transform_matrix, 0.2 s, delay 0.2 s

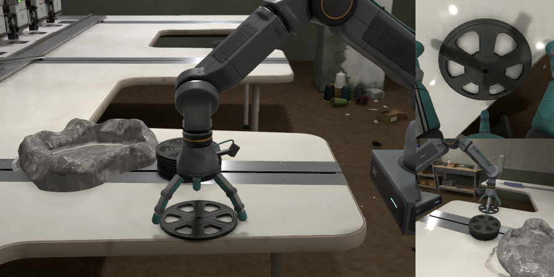R 613 196 25, 0 0 -100, -10 100 0, 142, tips 0 -99 136, 86 49 136, -86 49 136. Camera 551 1206 552, 4 -94 -34, -100 -4 -1
matrix: -0.995 -0.098 -0.002 0.613 -0.098 0.995 0.004 0.196 0.002 0.004 -1.000 0.025; gripper: 0.142; thumb: 0.000 -0.099 0.136; index: 0.086 0.049 0.136; middle: -0.086 0.049 0.136

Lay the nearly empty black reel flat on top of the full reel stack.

matrix: -0.995 -0.098 0.002 0.613 -0.098 0.995 -0.004 0.198 -0.002 -0.004 -1.000 0.015; index: 0.086 0.050 0.136; middle: -0.086 0.050 0.136
